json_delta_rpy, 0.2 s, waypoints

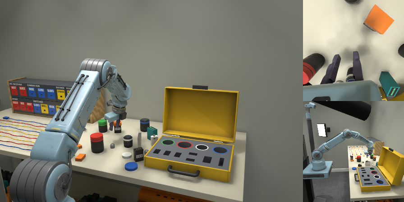R 704 161 74, 10 24 -96, 96 -28 3, 33. Base. Camera -336 -465 544, 89 37 -27, 38 -93 -2

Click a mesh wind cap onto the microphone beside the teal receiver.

{"arm": {"position": {"x": -59.4, "y": -14.6, "z": -16.4}, "rotation": {"roll": -10.2, "pitch": 2.8, "yaw": 31.0}}, "base": {"forward": 0.1, "left": -0.1, "turn_left": 0.0}}
